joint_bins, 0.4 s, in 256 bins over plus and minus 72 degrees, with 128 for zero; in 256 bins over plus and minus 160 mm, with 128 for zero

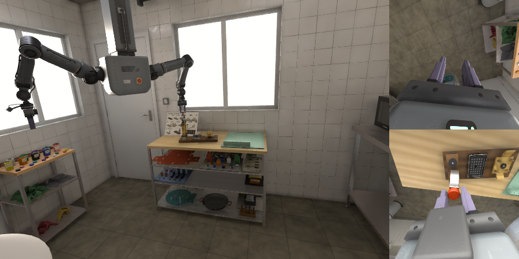R joints 51 118 -97 114 -45 1 125, 127 -611 320, 0 0 -100, -65 -76 0, 34. L joints 32 126 -71 117 -47 13 2, 169 619 416, 0 0 -100, 100 0 0, 40. Torso joints 765. Base. Camera -1509 650 655, 73 -63 -25, -66 -75 -7

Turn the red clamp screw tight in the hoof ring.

117 127 134 128 134 129 44 93 128 128 128 128 128 128 128 109 128 128 128 128
